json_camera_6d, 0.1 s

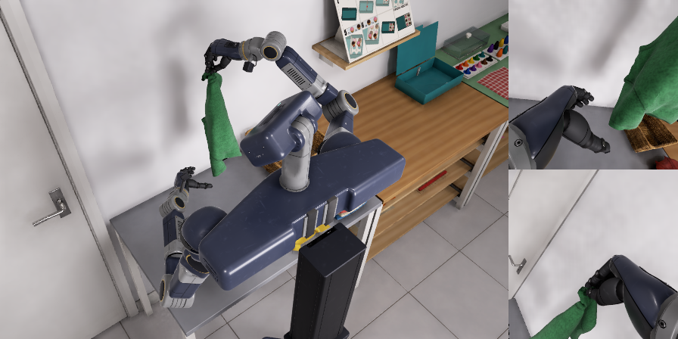R -143 -322 1523, -51 46 73, -80 -56 -20, 0, tips 14 39 125, 22 49 125, 2 47 126, -12 47 122, -28 49 109. L -200 31 1763, 66 -10 74, 66 54 -52, 90, tips 15 6 124, 21 -99 125, 4 -99 125, -13 -100 121, -27 -98 106. Base. Camera 2389, 0 -69 -73
{"right": {"position": [-0.143, -0.322, 1.523], "rotation": [-0.317, 0.688, -0.653, -0.803, -0.561, -0.202], "gripper": 0.000, "thumb": [0.014, 0.039, 0.125], "index": [0.022, 0.049, 0.125], "middle": [0.002, 0.047, 0.126], "ring": [-0.012, 0.047, 0.122], "little": [-0.028, 0.049, 0.109]}, "left": {"position": [-0.200, 0.031, 1.763], "rotation": [0.349, -0.833, -0.429, 0.662, 0.543, -0.516], "gripper": 0.090, "thumb": [0.015, 0.006, 0.124], "index": [0.021, -0.099, 0.125], "middle": [0.004, -0.099, 0.125], "ring": [-0.013, -0.100, 0.121], "little": [-0.027, -0.098, 0.106]}, "base": [0.000, 0.000, 0.000]}

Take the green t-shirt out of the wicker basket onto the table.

{"right": {"position": [-0.143, -0.322, 1.522], "rotation": [-0.317, 0.689, -0.652, -0.803, -0.561, -0.202], "gripper": 0.000, "thumb": [0.019, 0.069, 0.111], "index": [0.019, 0.032, 0.117], "middle": [0.005, 0.039, 0.121], "ring": [-0.012, 0.047, 0.122], "little": [-0.028, 0.049, 0.109]}, "left": {"position": [-0.182, 0.020, 1.774], "rotation": [0.342, -0.835, -0.431, 0.662, 0.539, -0.520], "gripper": 0.090, "thumb": [0.015, 0.006, 0.124], "index": [0.021, -0.099, 0.125], "middle": [0.004, -0.099, 0.125], "ring": [-0.013, -0.099, 0.121], "little": [-0.028, -0.100, 0.105]}, "base": [0.000, 0.000, 0.000]}
